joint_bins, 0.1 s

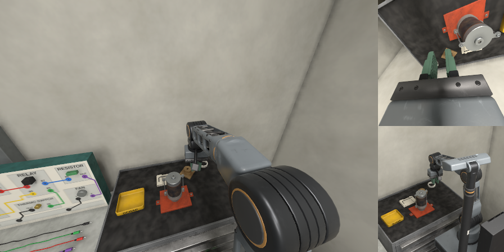R joints -1 1 105 0 74 9, 436 6 248, 0 1 -100, 15 99 1, 20. Torso joints 575. Base. Camera 28 143 673, 86 -23 -46, -25 -97 0

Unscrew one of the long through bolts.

120 134 124 128 126 136 55 128 128 128 128
